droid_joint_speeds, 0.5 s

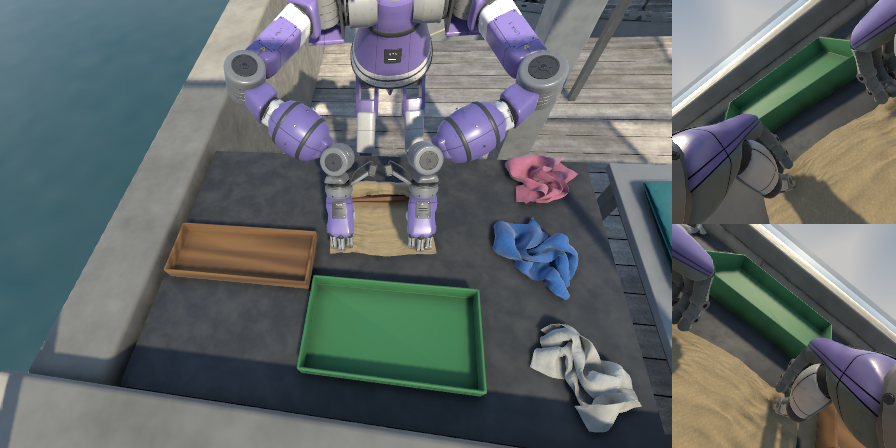R joints 117 35 -112 95 47 -55 81, 601 -121 836, 0 0 -100, 100 0 0, 8, tips 15 36 124, 21 60 126, 4 58 125, -12 59 122. L joints 110 26 -103 91 43 -63 81, 601 48 834, 0 0 -100, -100 0 0, 8, tips 15 -35 125, 21 -59 125, 4 -58 125, -12 -59 122. Torso joints 400. Base. Camera 1049 -38 1647, -52 -12 -85, -7 99 -11

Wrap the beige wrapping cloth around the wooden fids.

[-0.02, 0.01, 0.00, 0.03, -0.07, 0.00, 0.05, 0.76, 0.000, -0.014, 0.000, 0.000, 0.010, -0.003, 0.000, 0.013, 0.000, 0.000, 0.013, 0.000, -0.02, 0.00, -0.01, 0.02, -0.04, 0.00, 0.03, 0.77, 0.000, 0.011, 0.000, 0.000, -0.011, 0.000, 0.000, -0.011, 0.000, 0.000, -0.011, 0.000, 0.000, 0.000, 0.000, 0.000]
